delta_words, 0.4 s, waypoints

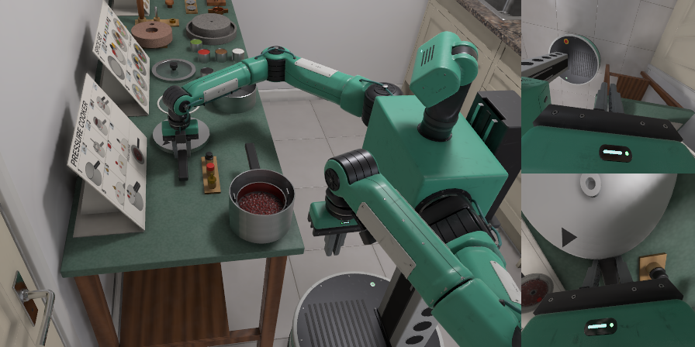R -199 992 1163, 1 100 0, 99 -1 16, 30. L 189 732 583, 1 100 0, -98 1 -18, 5. Camera 1874, 4 68 74, 100 -6 0

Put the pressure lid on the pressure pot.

R right 13 up 76 near 16 cw 11 close 30 L right 1 open 3
